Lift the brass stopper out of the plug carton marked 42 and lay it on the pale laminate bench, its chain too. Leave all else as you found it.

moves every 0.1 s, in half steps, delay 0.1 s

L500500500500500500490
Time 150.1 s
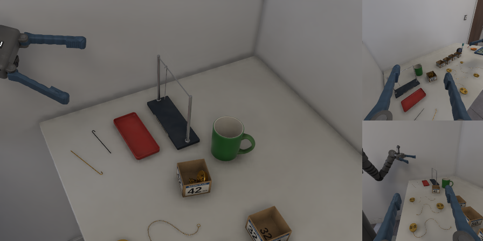C545 R519652305466511593593489535124e475677205 L452633417597524494487529405124e341680393

L514506495497498502500
L536516488493494508473
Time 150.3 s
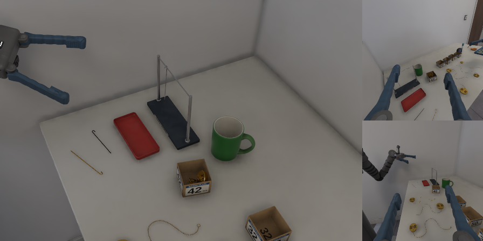C545 R519652305466511593593489535124e475677205 L452633417597524494487529405121e341680393

L565530477486488515500
L589542469482486523480e565492537
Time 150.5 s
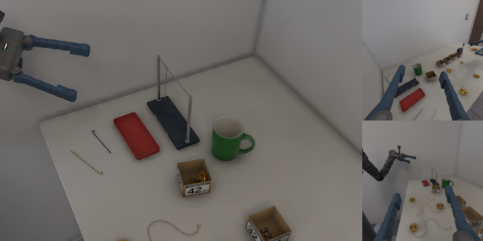C545 R519652305466511593593489535124e475677205 L455635416596526495488527404097e342680393

L603552464479484528500e586488546
L610558464477484532480e600482551
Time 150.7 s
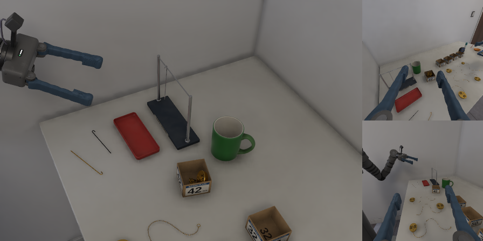C545 R519652305466511593593489535124e475677205 L463638413595533498491520403079e346679396

L608562465476486535500e602470554
L605566464479488538480e594450567
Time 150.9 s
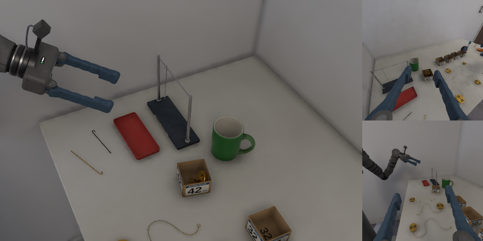C545 R519652305466511593593489535124e475677205 L475645409590543499494511401061e359677402

L599570466480490540500e585430579
L595576470481492541478e582416581
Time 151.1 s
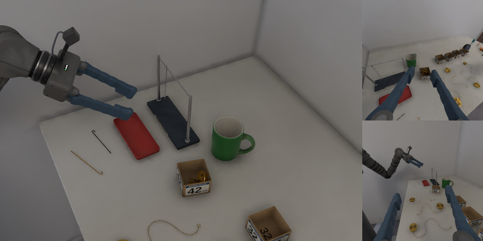C545 R519652305466511593593489535124e475677205 L482649407586551499495505400044e363675405

L588580475484492542500e583412573
L582584477485492543487e590410561
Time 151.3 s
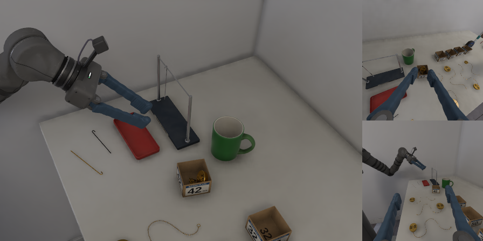C545 R519652305466511593593489535124e475677205 L492657404578563497498498400024e374665415

L577588480488490544500e594412547
L573592481488488544500e599414534
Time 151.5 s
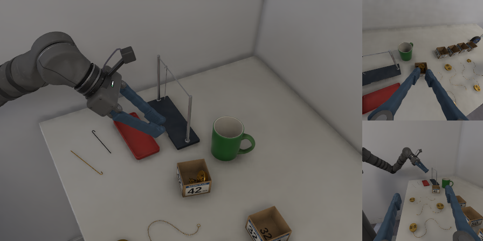C545 R519652305466511593593489535124e475677205 L497662402572570497500495400015e378661417

L568598485492486543500e600420521
L562604489495482541500e602424510
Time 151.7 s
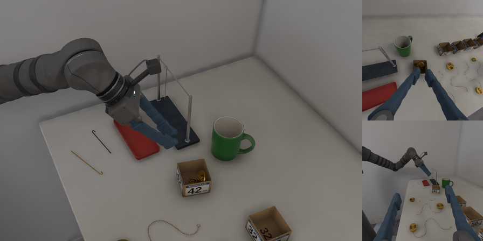C545 R519652305466511593593489535124e475677205 L503670400562578496504492400015e386654421

L551600495500480537500e592432499
L538590497503480530500e578442495
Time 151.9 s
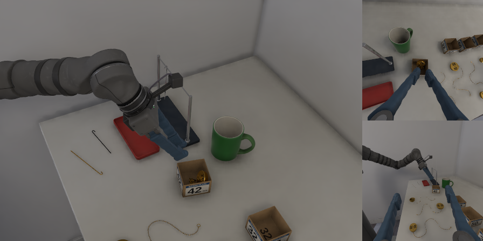C545 R519652305466511593593489535124e475677205 L509681399550586499512492401015e398645422

L523564501503484520500e554460495
L511536502
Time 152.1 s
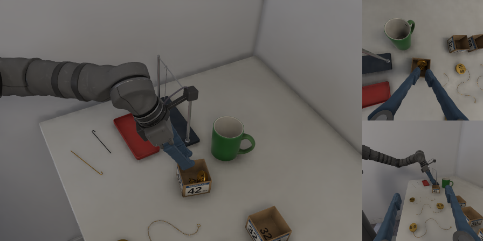C545 R519652305466511593593489535124e475677205 L511686399545589502517494402015e402642421

hold
hold
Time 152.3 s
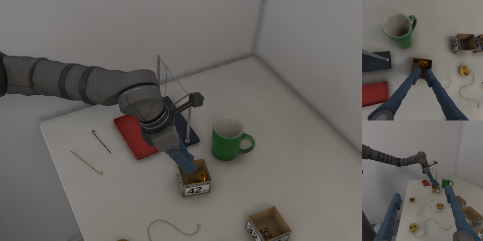C545 R519652305466511593593489535124e475677205 L512689400542590503519495402015e405640421

hold
L502502499
L503512500e501494502
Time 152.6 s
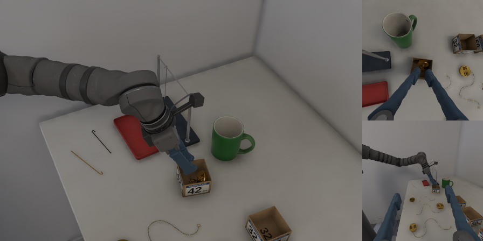C545 R519652305466511593593489535124e475677205 L512689400542591503520495402015e405640421

L506526501e504492502
L507542502
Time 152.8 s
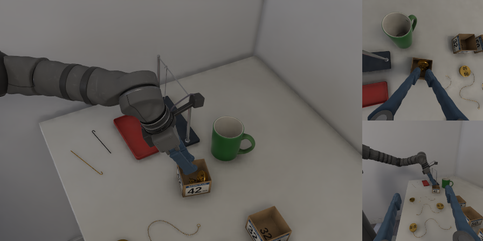C545 R519652305466511593593489535124e475677205 L513690399542591503520494402015e405640421

L510550503
L511552502
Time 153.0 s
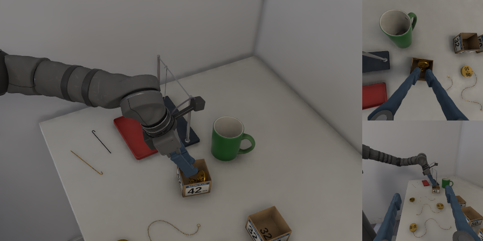C545 R519652305466511593593489535124e475677205 L513693400542591504520495402015e406639421

L510550500
L510544500
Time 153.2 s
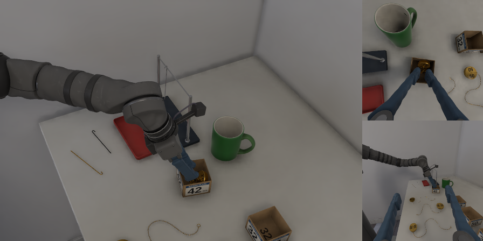C545 R519652305466511593593489535124e475677205 L514697400542591503520494402015e406641420

L509538498
L507530500
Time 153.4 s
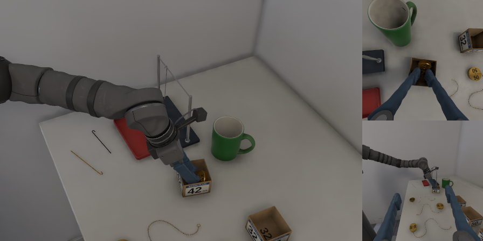C545 R519652305466511593593489535124e475677205 L515701400542591503520494402015e406643419

L504520502
L502510503
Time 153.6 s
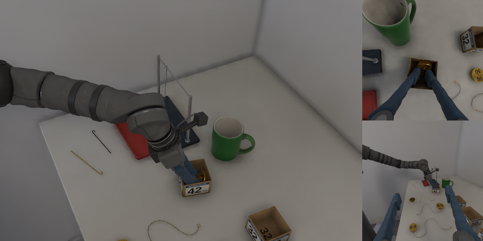C545 R519652305466511593593489535124e475677205 L516705400542591503520494402015e407645417

hold
hold
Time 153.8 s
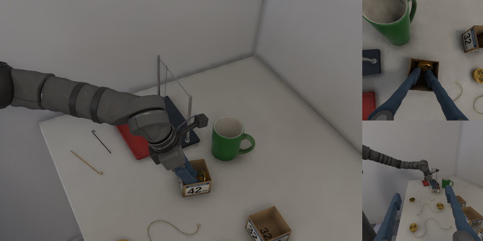C545 R519652305466511593593489535124e475677205 L516705400542591503520494402015e407645417

L500502500500502500493
L500502500500502500493
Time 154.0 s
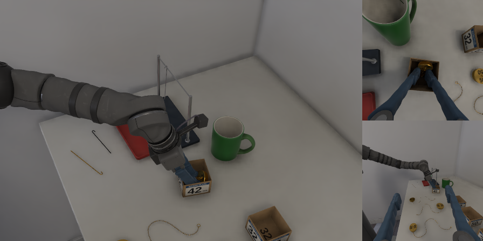C545 R519652305466511593593489535124e475677205 L516705400542591503520494402015e407645417

L500500500500500500493
L500500500500500500494
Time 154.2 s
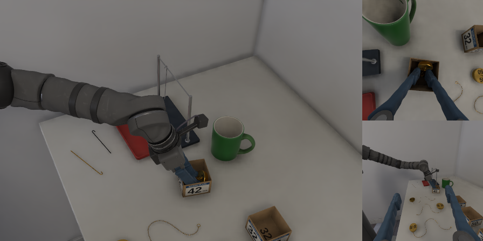C545 R519652305466511593593489535124e475677205 L516706400542590503519495402011e407645417

hold
hold
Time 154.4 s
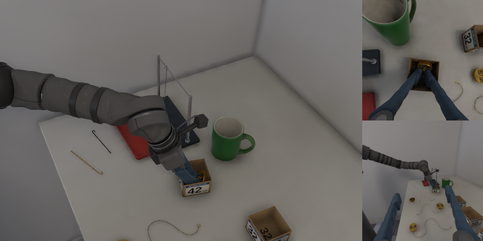C545 R519652305466511593593489535124e475677205 L516706400542590503519494402005e407645417

hold
L500500500500500500490
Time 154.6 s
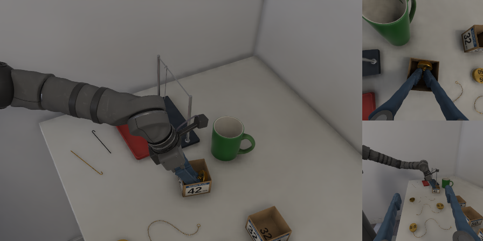C545 R519652305466511593593489535124e475677205 L516706400542590503519495402005e407645417

hold
hold
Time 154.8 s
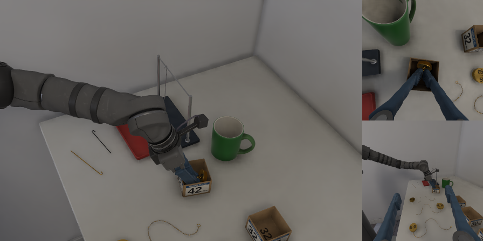C545 R519652305466511593593489535124e475677205 L516706400542590503519495402002e407645417

hold
hold
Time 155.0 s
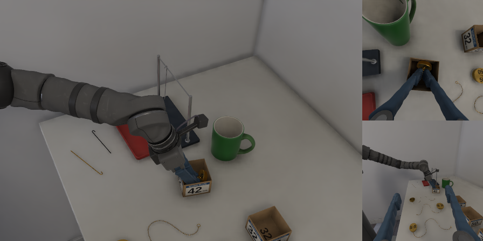C545 R519652305466511593593489535124e475677205 L516706400542590503519495402002e407645417

hold
L500494500
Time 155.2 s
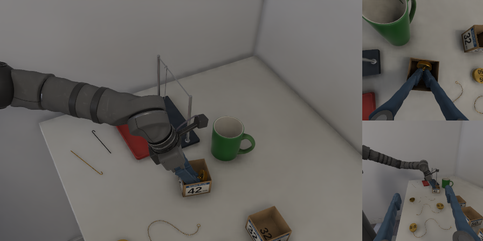C545 R519652305466511593593489535124e475677205 L516706400542590503519495402002e407645417

L499486498
L499472498
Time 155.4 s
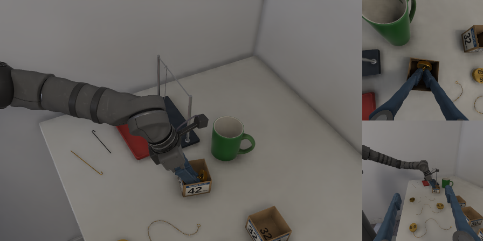C545 R519652305466511593593489535124e475677205 L516705400542590503519495402002e407645418

L497460500
L498446501502498499500
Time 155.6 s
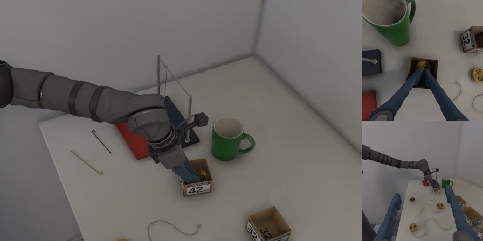C545 R519652305466511593593489535124e475677205 L516704400542590503519495402001e407644418

L498432501503498498500
L500412500505496494500
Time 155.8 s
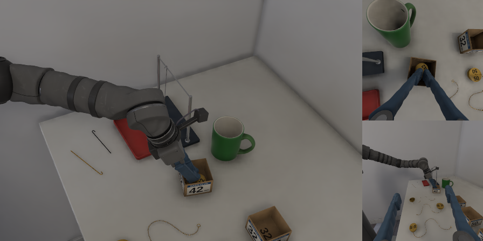C545 R519652305466511593593489535124e475677205 L515699400543590503519495402002e407642419

L500394500507494490500e496444525
L501380502509492486500e495430531
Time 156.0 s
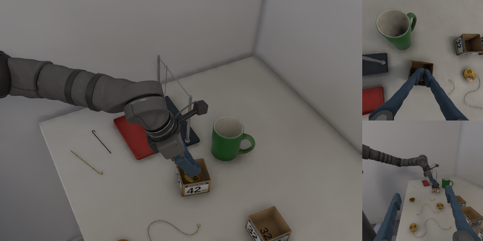C545 R519652305466511593593489535124e475677205 L515691400545589506520496402002e407637422

L500374503508490484500
L501382502508492484500
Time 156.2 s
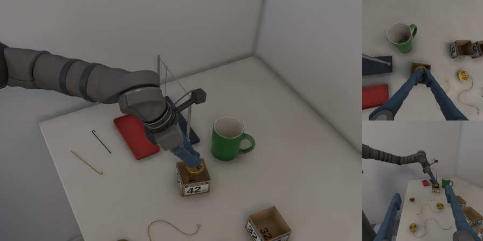C545 R519652305466511593593489535124e475677205 L515680400549587510523498403002e406630424

L501402502506492488500e499442516
L503436500
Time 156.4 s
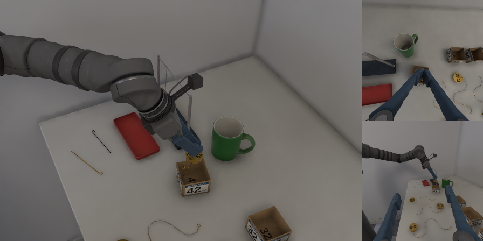C545 R519652305466511593593489535124e475677205 L515670400552584513525499403001e406626426

hold
L500490500502498499500
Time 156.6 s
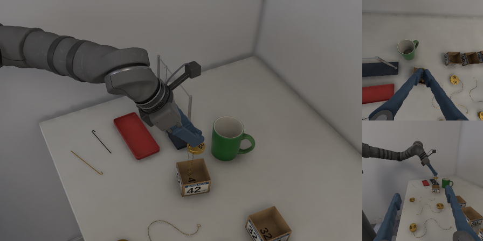C545 R519652305466511593593489535124e475677205 L516666400554583514526500404001e406624426

hold
hold
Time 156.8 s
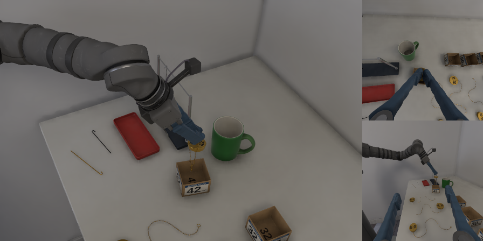C545 R519652305466511593593489535124e475677205 L516664400554583515527500404001e406623426

hold
hold
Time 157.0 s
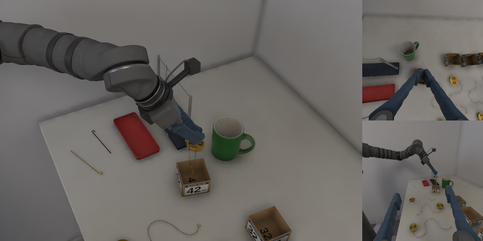C545 R519652305466511593593489535124e475677205 L516664400554583515527500404001e406623426

hold
hold
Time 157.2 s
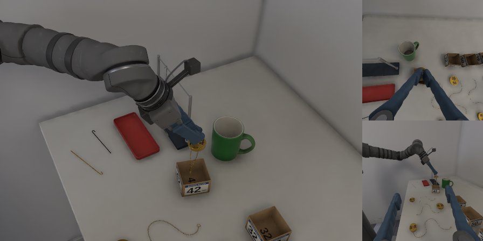C545 R519652305466511593593489535124e475677205 L516664400554583515527500404001e406623426

hold
hold
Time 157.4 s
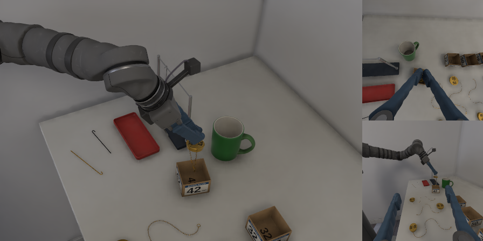C545 R519652305466511593593489535124e475677205 L516664400554583515527500404001e406623426

hold
hold
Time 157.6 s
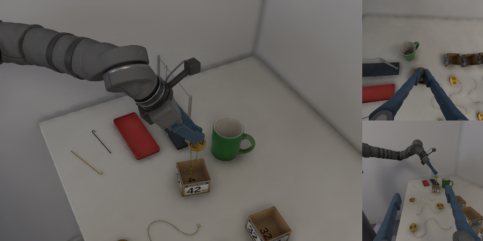C545 R519652305466511593593489535124e475677205 L516664400554583515527500404001e406623426

hold
hold
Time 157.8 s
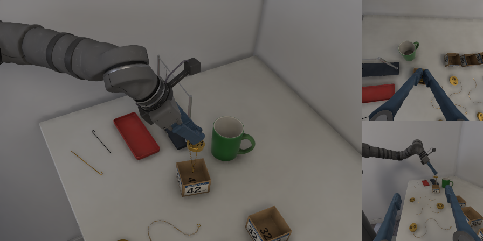C545 R519652305466511593593489535124e475677205 L516664400554583515527500404001e406623426

hold
hold
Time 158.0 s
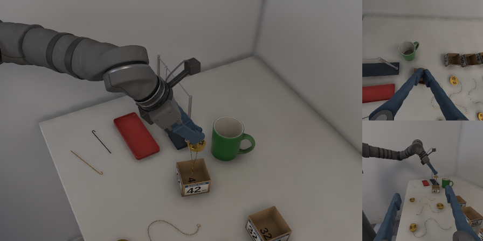C545 R519652305466511593593489535124e475677205 L516664400554583515527500404001e406623426

hold
hold
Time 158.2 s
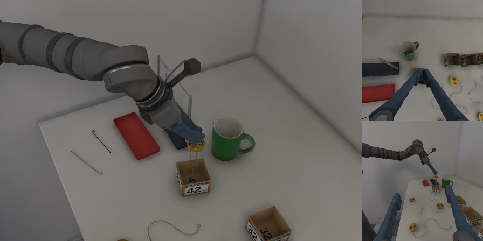C545 R519652305466511593593489535124e475677205 L516664400554583515527500404001e406623426

hold
hold
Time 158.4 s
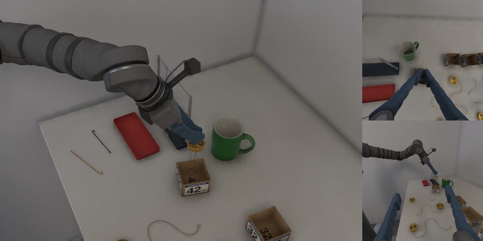C545 R519652305466511593593489535124e475677205 L516664400554583515527500404001e406623426

hold
hold
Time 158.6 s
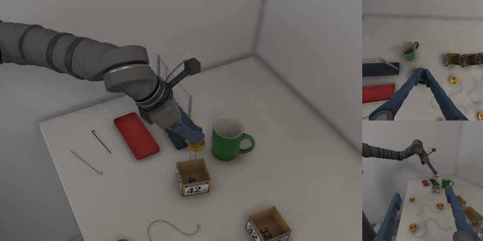C545 R519652305466511593593489535124e475677205 L516664400554583515527500404001e406623426

hold
hold
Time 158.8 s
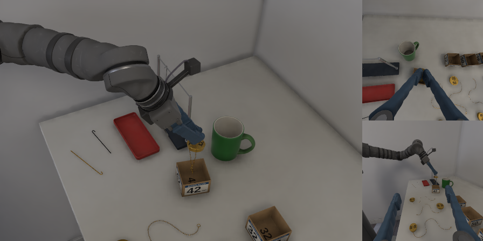C545 R519652305466511593593489535124e475677205 L516664400554583515527500404001e406623426

hold
hold
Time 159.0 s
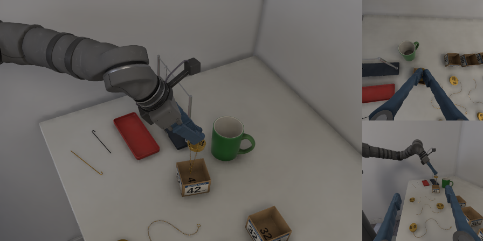C545 R519652305466511593593489535124e475677205 L516664400554583515527500404001e406623426

hold
hold
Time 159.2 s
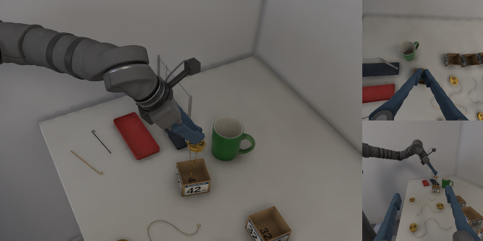C545 R519652305466511593593489535124e475677205 L516664400554583515527500404001e406623426

hold
hold
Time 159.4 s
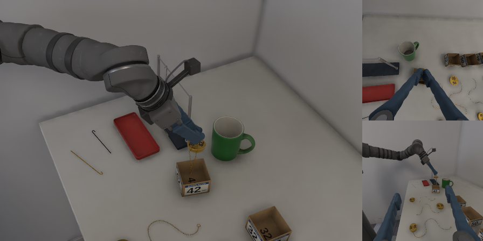C545 R519652305466511593593489535124e475677205 L516664400554583515527500404001e406623426

hold
hold
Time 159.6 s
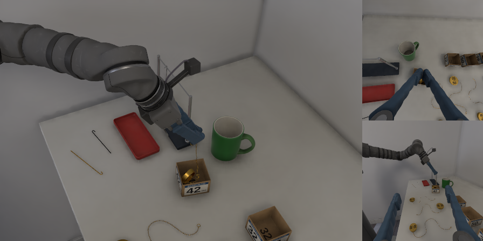C545 R519652305466511593593489535124e475677205 L516664400554583515527500404001e406623426

hold
hold
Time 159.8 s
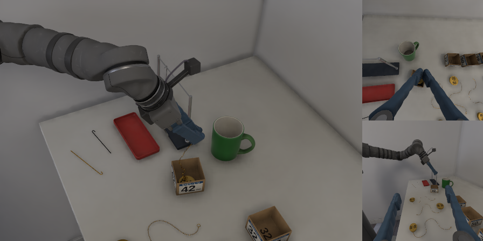C545 R519652305466511593593489535124e475677205 L516664400554583515527500404001e406623426

hold
hold
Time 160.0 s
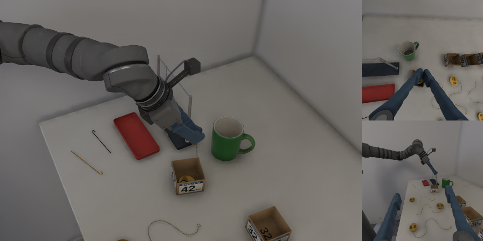C545 R519652305466511593593489535124e475677205 L516664400554583515527500404001e406623426

hold
hold
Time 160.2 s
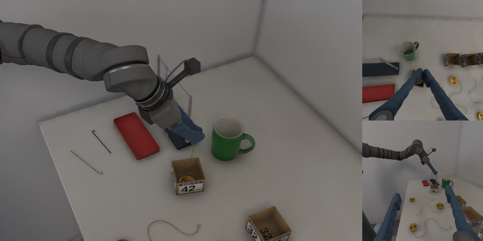C545 R519652305466511593593489535124e475677205 L516664400554583515527500404001e406623426

hold
hold
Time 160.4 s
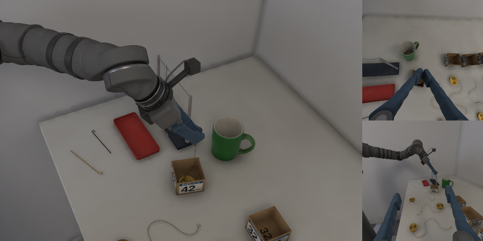C545 R519652305466511593593489535124e475677205 L516664400554583515527500404001e406623426

hold
hold
